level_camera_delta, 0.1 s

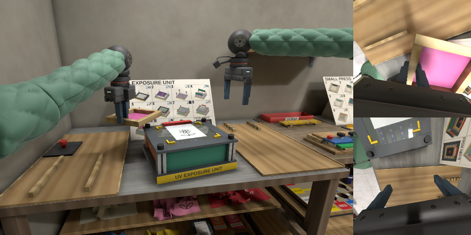R 231 140 745, 0 100 0, -33 0 94, 110. L -193 199 662, -1 100 0, 40 0 91, 19. Base. Camera 353, 0 28 96, 100 0 0

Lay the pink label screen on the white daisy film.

R558485501500500500500 L562487485500537499481 B500500500
